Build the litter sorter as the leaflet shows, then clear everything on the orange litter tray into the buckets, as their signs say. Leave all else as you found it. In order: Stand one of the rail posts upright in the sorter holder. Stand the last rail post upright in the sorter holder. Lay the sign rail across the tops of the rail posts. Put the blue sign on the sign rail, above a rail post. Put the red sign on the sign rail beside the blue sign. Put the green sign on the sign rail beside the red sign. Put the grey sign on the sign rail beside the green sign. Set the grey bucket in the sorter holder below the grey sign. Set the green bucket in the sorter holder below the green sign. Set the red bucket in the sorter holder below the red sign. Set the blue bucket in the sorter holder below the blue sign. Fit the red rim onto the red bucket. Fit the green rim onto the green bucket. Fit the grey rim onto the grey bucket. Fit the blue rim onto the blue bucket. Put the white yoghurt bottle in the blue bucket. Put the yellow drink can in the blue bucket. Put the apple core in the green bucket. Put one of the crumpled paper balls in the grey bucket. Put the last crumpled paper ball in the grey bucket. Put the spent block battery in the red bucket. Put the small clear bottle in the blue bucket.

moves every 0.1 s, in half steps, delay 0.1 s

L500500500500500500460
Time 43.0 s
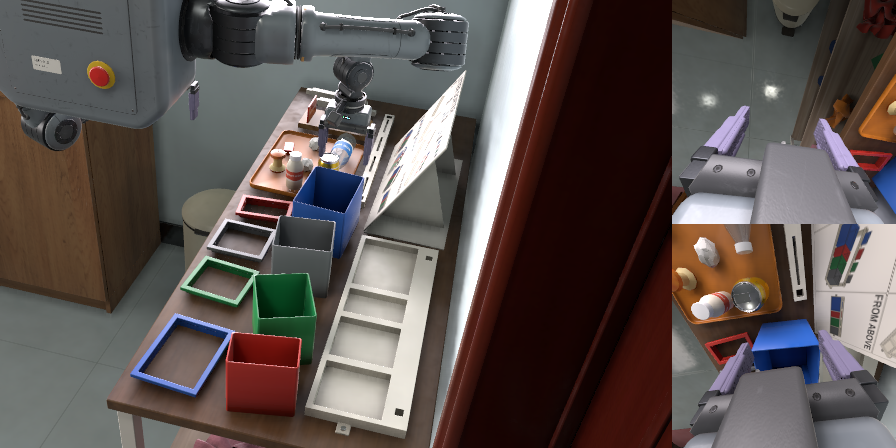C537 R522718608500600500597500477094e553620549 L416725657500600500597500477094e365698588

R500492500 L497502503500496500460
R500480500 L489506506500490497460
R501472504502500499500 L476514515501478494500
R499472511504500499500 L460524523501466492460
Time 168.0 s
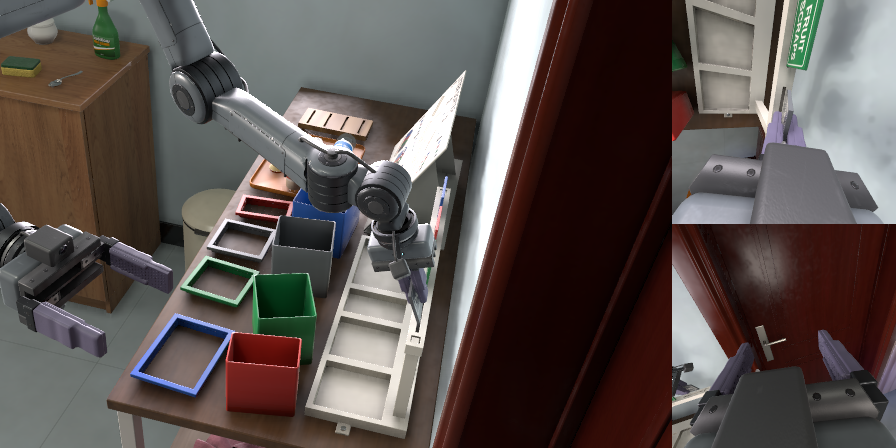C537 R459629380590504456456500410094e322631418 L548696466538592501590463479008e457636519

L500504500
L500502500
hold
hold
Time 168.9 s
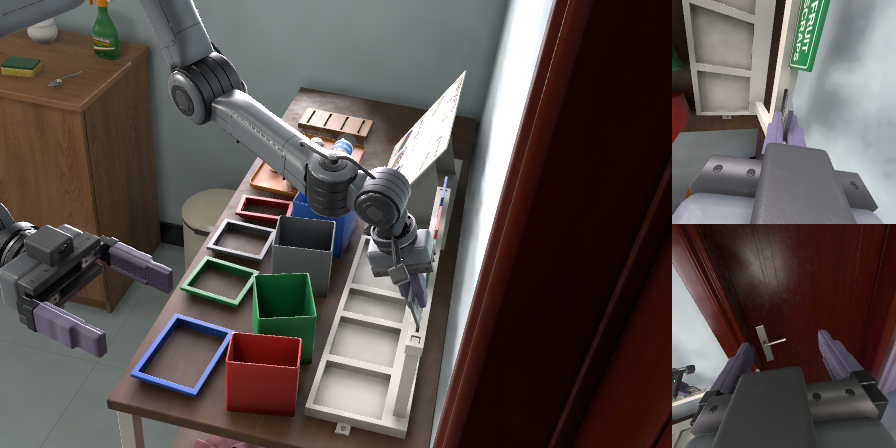C537 R459629380590504456456500410094e322631418 L549698466538592501590463479008e456636518

L500508500503500510500
L503502500505500519500
L504500499506500529500
L506500495508500535500
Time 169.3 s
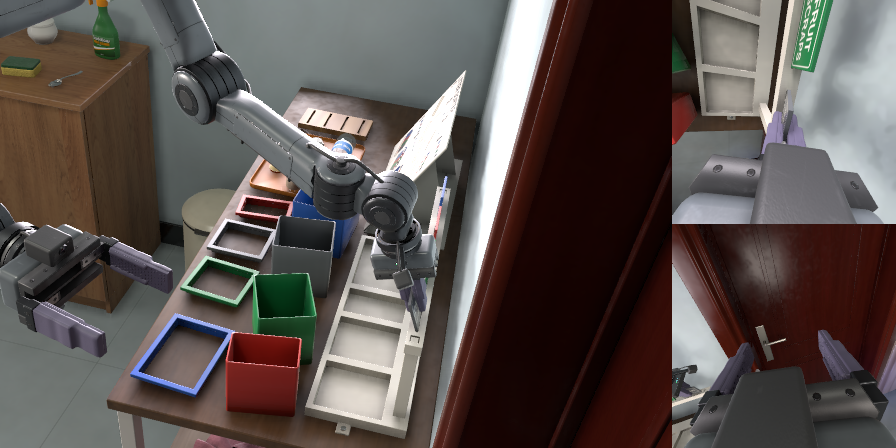C537 R459629380590504456456500410094e322631418 L549700466534594503592468478008e459634515

L506500492509500536500
L505500491507500536500
L502504496494502524500
L500510500483502511500
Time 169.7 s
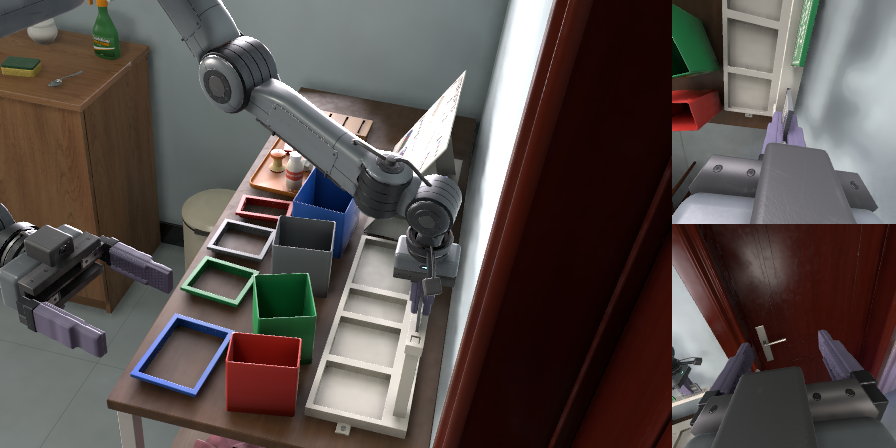C537 R459629380590504456456500410094e322631418 L550701465505599509597497477008e473620504

L498520507485500504500
L503518503
L503510503
hold
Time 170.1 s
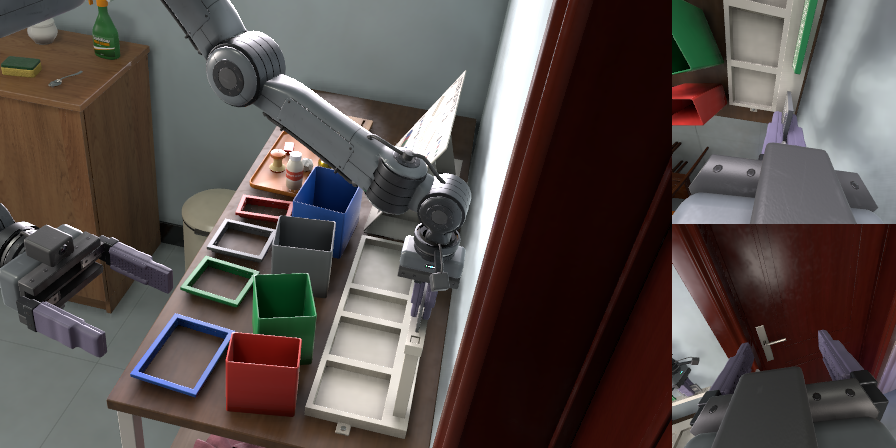C537 R459629380590504456456500410094e322631418 L550704465500600500597500477008e474619504

L498502501
hold
hold
L500502500501500502517
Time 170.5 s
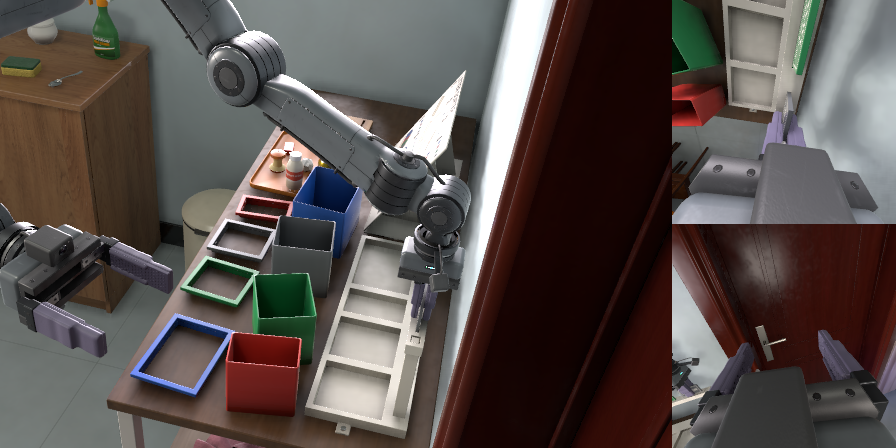C537 R459629380590504456456500410094e322631418 L550704465500600500597500477008e474619504

hold
hold
L498502501
hold
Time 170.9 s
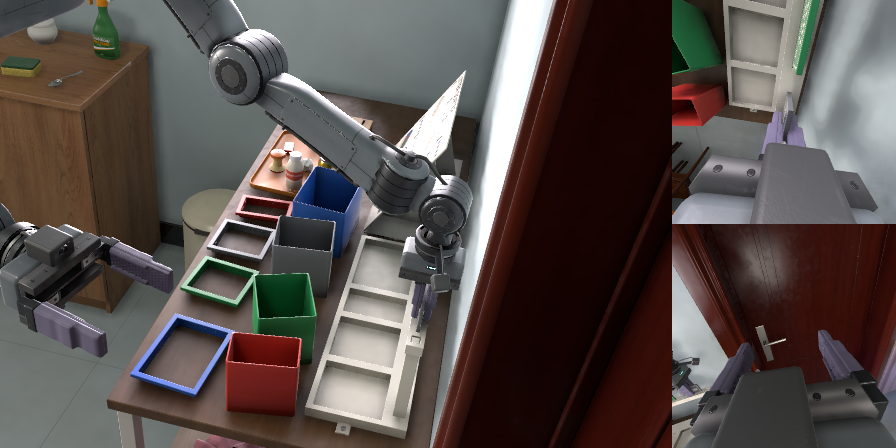C537 R459629380590504456456500410094e322631418 L551704465499600500597501477008e475618504

hold
L500496500
L500486500
L500470500
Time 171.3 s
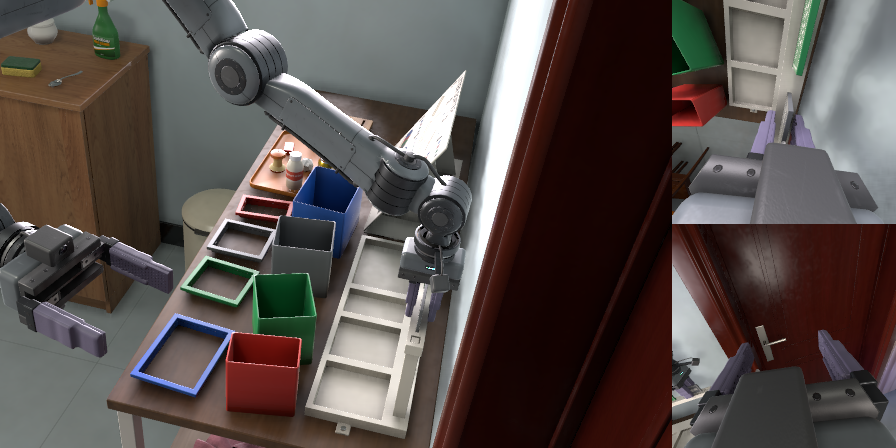C537 R459629380590504456456500410094e322631418 L550704465499600501597501477025e475619504

L503448500
L500436503
L496444508
L488464520500498500500
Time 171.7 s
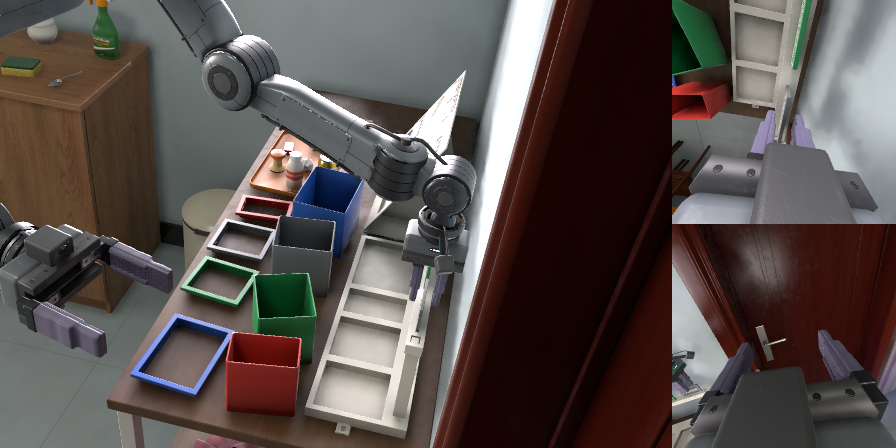C537 R459629380590504456456500410094e322631418 L551693466500600500597500477025e472622506

L474482547
L460494574500496500500
L448506597
L441512611501494502503
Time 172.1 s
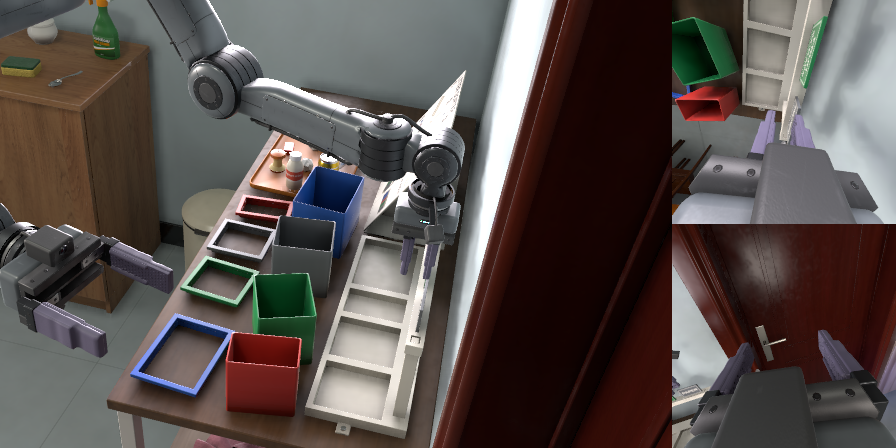C537 R459629380590504456456500410094e322631418 L545688475500600500598500478025e464631514

L444524617501492502500
L451536616500494500500
L458550613500494500500
L463560612501492502500
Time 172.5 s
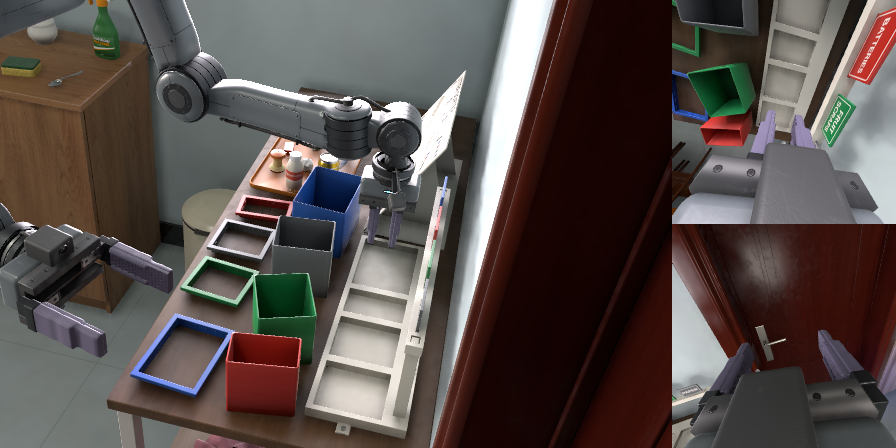C537 R459629380590504456456500410094e322631418 L533693500500600500598500483025e448641528

L460562609501492502500
L456558607500494500500
L454554601500494500500
L458548590500494500500
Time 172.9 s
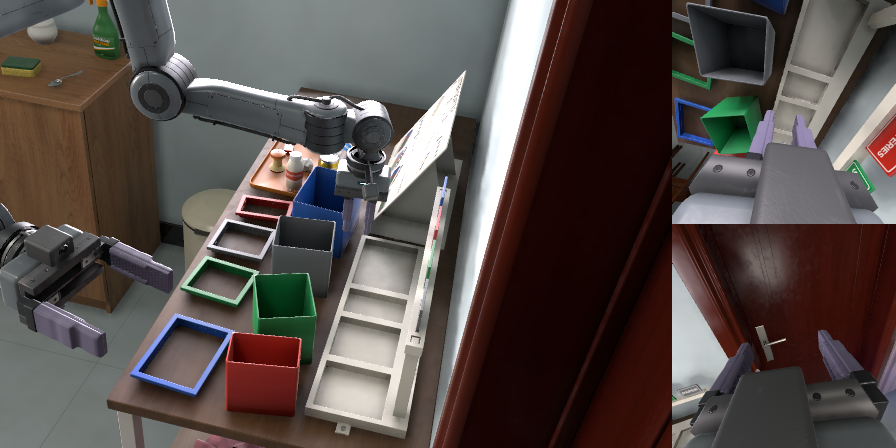C537 R459629380590504456456500410094e322631418 L524706524500600500599500488028e435644533

L468538565502496499500
L479530541
L490522519
L497514505
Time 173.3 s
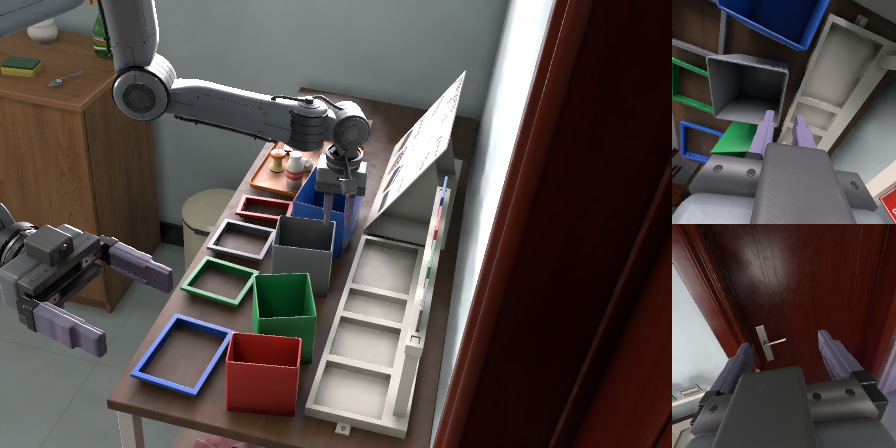C537 R459629380590504456456500410094e322631418 L517715539500600500600500491028e428645534

L502508499
L502504499
hold
L500500500
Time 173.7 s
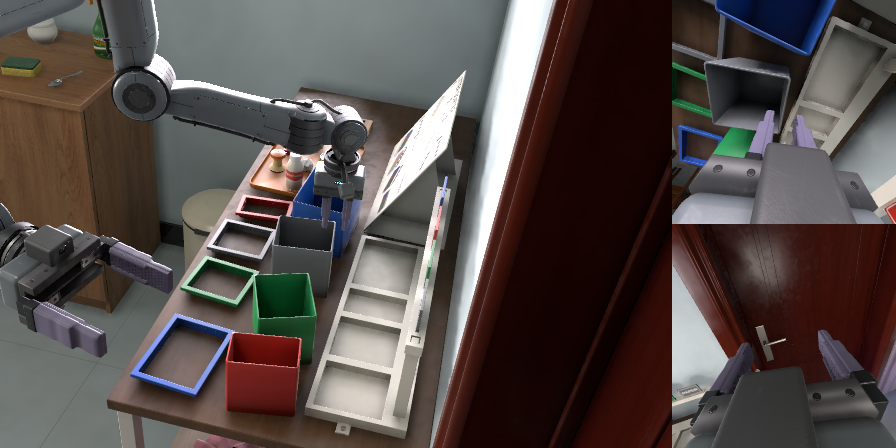C537 R459629380590504456456500410094e322631418 L517717540500600500600500491028e428645534

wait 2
L500508500
L500520503e504500505
L500538503
L498554504
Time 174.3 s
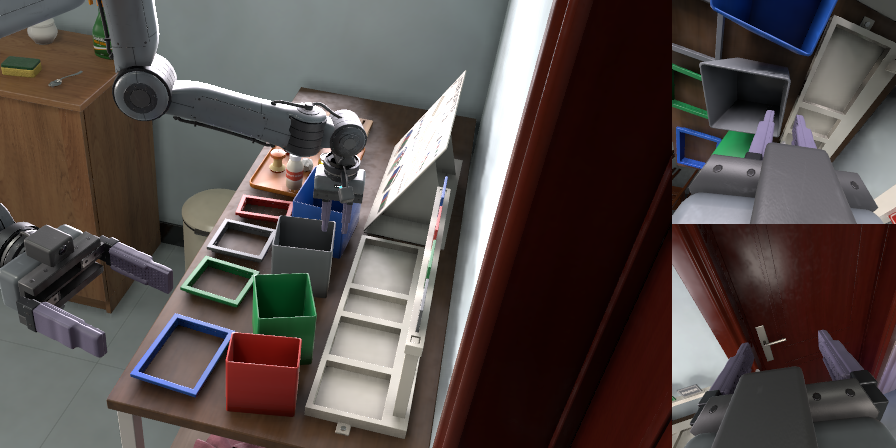C537 R459629380590504456456500410094e322631418 L517720540500600500600500491028e428645534

L500558500
L500554500
L500538503
L498524501
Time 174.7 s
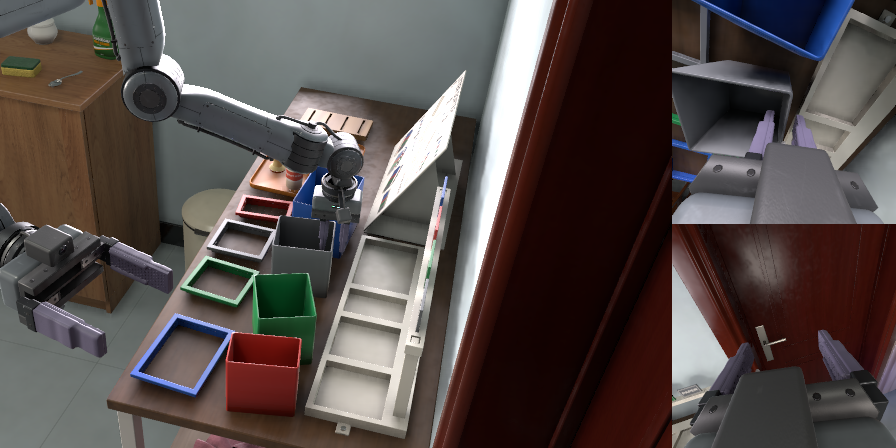C537 R459629380590504456456500410094e322631418 L516732540500600500600500491028e432644533

hold
hold
L501500502500500500471
hold
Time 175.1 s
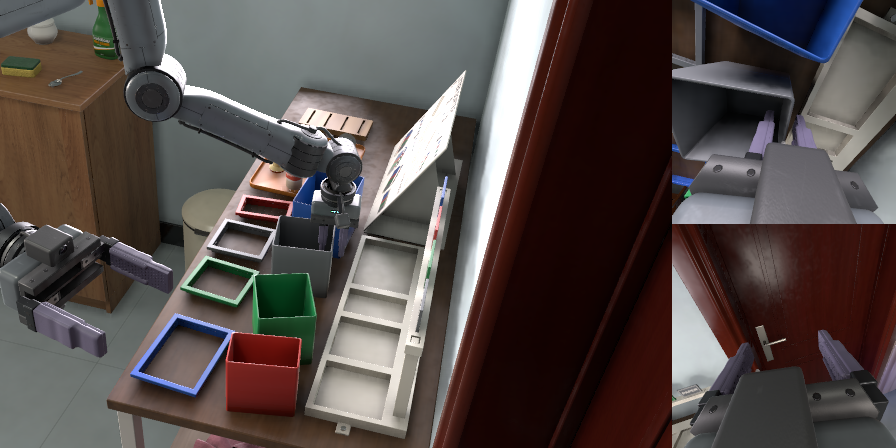C537 R459629380590504456456500410094e322631418 L516734541500600500600500491028e433644533

hold
hold
hold
hold
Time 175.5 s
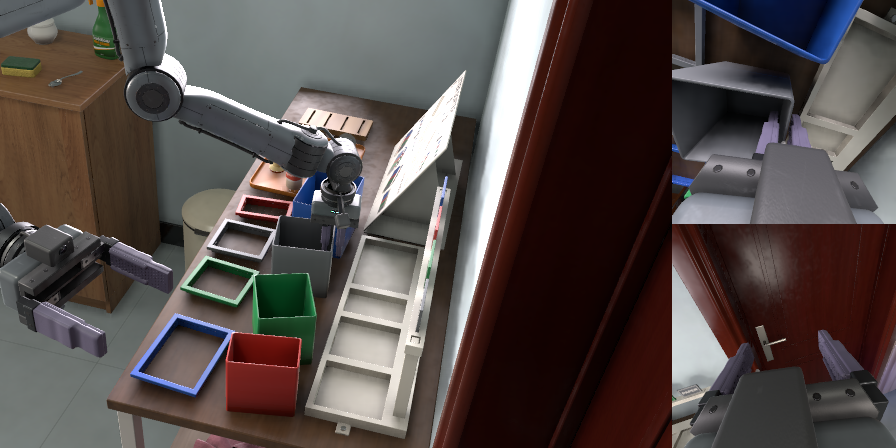C537 R459629380590504456456500410094e322631418 L516734541500600500600500491011e433644533

hold
hold
L500498500
L500486500
L500472500
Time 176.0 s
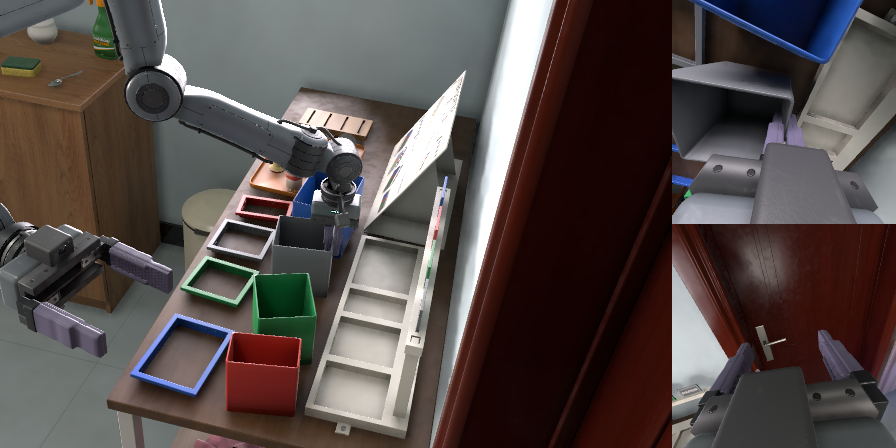C537 R459629380590504456456500410094e322631418 L516734541500600500600500491007e433644533

L500466500
L500468500
L499480498
L502492499
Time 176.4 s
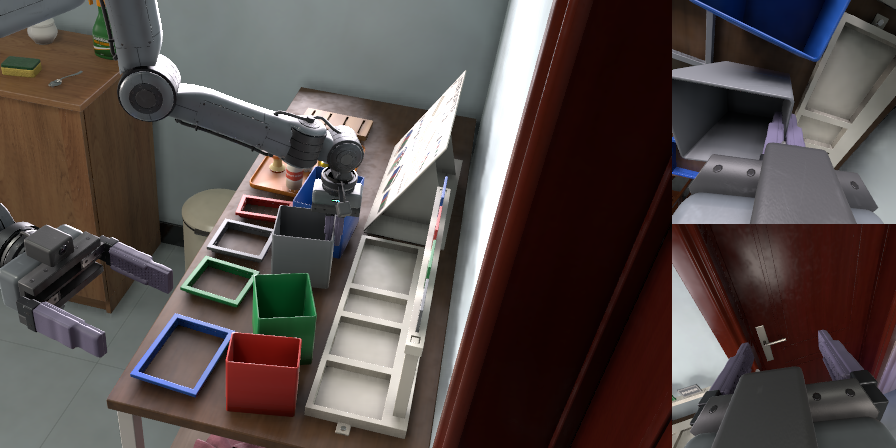C537 R459629380590504456456500410094e322631418 L516727541500600500600500491007e431645533

hold
hold
L500486500
L499468498
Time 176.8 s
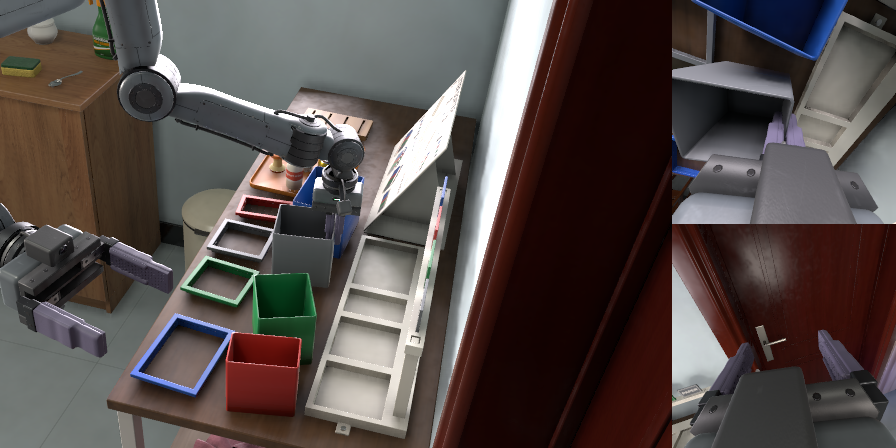C537 R459629380590504456456500410094e322631418 L517726541500600500600500491007e430645533

L502442493500506503500
L503420485500514503500
L507410468500528500500
L509414451500542500500
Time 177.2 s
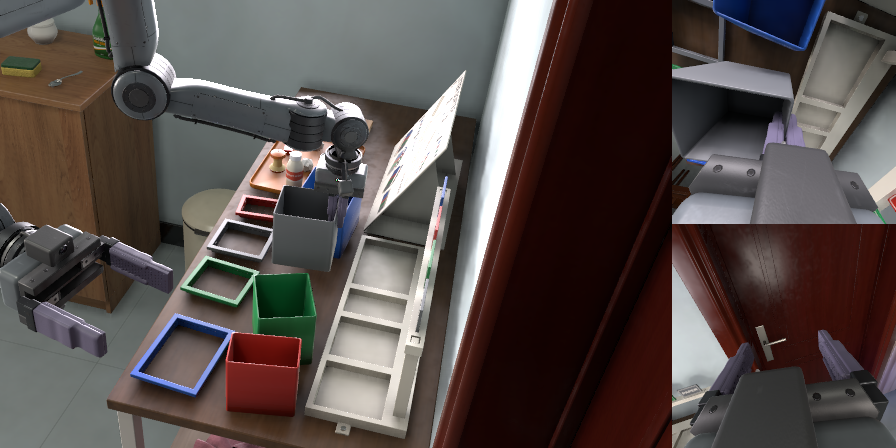C537 R459629380590504456456500410094e322631418 L517712538500600500599500483007e428645535

L513432437501552502500
L516454432501558502500
L515472430501560502500
L512484433501560502500
